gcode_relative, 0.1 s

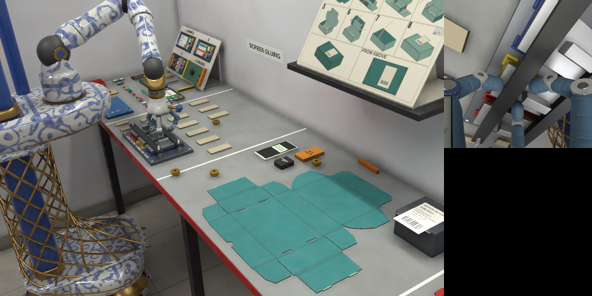R 338 -212 35, 0 1 -100, -100 -2 0, 36, tips 0 -30 133, 21 12 132, -21 11 133. Base. Camera -224 -1746 808, 41 78 -47, 86 -50 -7

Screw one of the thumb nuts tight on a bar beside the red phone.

G91 G1 X0.0 Y0.0 Z7.9 A0.0 B0.0 C0.0 S38.1
